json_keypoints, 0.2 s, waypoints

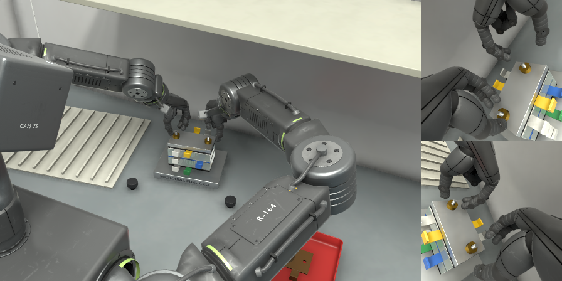R 628 -60 936, 4 3 -100, 76 65 5, 39, tips 12 14 105, 20 65 105, 5 65 105, -8 34 54, -18 33 48. L 613 37 923, 0 0 -100, -94 34 0, 23, tips 13 -21 105, 20 -56 105, 6 -57 105, -9 -36 48, -18 -34 43. Base. Camera -169 -349 1575, 74 27 -62, 38 -92 4
{"right": {"points": [623.2, -63.6, 1055.8, 605.8, -79.4, 934.5, 650.5, -41.1, 937.4], "thumb": [12.5, 13.6, 104.6], "index": [20.1, 65.0, 105.3], "middle": [5.4, 65.3, 105.3], "ring": [-7.9, 34.2, 54.0], "little": [-18.1, 33.1, 48.1]}, "left": {"points": [613.0, 37.2, 1043.3, 592.8, 44.3, 923.3, 632.9, 29.9, 923.3], "thumb": [12.5, -21.3, 104.5], "index": [20.0, -55.9, 105.5], "middle": [5.6, -57.1, 105.0], "ring": [-8.6, -36.1, 47.7], "little": [-18.1, -34.3, 43.2]}, "base": [0.0, 0.0, 0.000]}

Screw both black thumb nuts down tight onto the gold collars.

{"right": {"points": [599.5, -85.8, 1056.2, 580.5, -102.7, 935.2, 625.6, -64.0, 937.3], "thumb": [12.5, 13.2, 104.9], "index": [20.0, 65.3, 105.1], "middle": [5.4, 65.4, 105.2], "ring": [-8.0, 34.0, 54.6], "little": [-17.8, 33.1, 48.3]}, "left": {"points": [594.2, 46.6, 1058.6, 565.7, 56.7, 938.7, 622.5, 36.3, 938.6], "thumb": [12.5, -12.5, 104.5], "index": [20.0, -66.1, 105.5], "middle": [5.6, -65.3, 105.0], "ring": [-8.6, -35.1, 50.7], "little": [-18.1, -33.7, 46.9]}, "base": [-0.2, 0.0, 0.000]}
